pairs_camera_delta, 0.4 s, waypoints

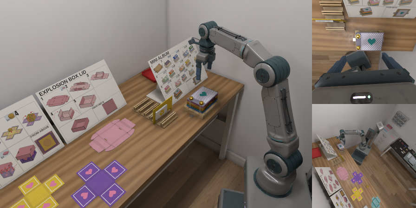R 247 -164 1220, 4 77 64, 59 -54 60, 110. Base. Camera 924, -5 -77 -63

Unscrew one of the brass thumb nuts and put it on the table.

position x=+4 y=+69 z=+57 | base forward=+0 left=+0 turn_left=+0.0
